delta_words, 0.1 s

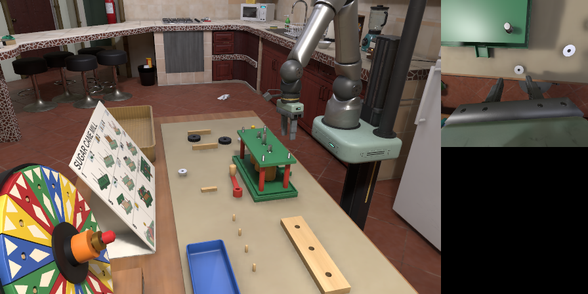R 249 481 1072, 3 99 -12, -32 12 94, 48. Base. Camera 592, 0 45 90, 100 -1 0

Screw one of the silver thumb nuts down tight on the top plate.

R right 1 down 29 away 3 tipaway 5 ccw 18 tipleft 2 open 3 B500500500
